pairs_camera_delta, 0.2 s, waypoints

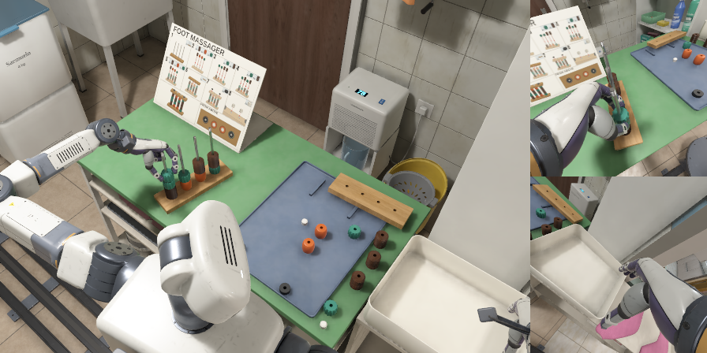R 482 311 938, 0 65 76, 48 -67 57, 96, tips 15 -12 123, 21 106 124, 4 106 125, -13 107 122, -28 104 102. L -287 -10 1399, 32 82 47, -71 54 -45, 29, tips 15 -24 124, 24 -67 125, 7 -69 126, -10 -43 56, -22 -42 50. Base. Camera 1186, 0 -65 -76

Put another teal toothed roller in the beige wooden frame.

R: position x=+0 y=+0 z=+0 | L: position x=+0 y=-1 z=-1 grip=+4 thumb thumb_x=+0 thumb_y=+3 thumb_z=+0 index index_x=+0 index_y=-3 index_z=+0 middle middle_x=+0 middle_y=-3 middle_z=+0 ring ring_x=+0 ring_y=+1 ring_z=+1 little little_x=+1 little_y=+1 little_z=+1 | base forward=+0 left=+0 turn_left=+0.0
